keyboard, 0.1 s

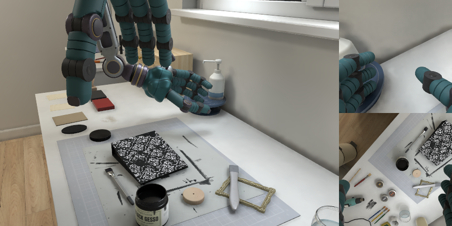R -80 112 468, 0 100 0, 32 0 95, 202, tips 0 -119 232, 37 116 235, 0 116 235, -37 116 235. L 126 372 1013, 92 38 5, -3 19 -98, 87, tips 0 59 232, 37 -56 234, 0 -56 234, -37 -58 235. Camera 465, 0 39 92, 100 0 0

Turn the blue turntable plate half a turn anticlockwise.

L> d13 s2 q1
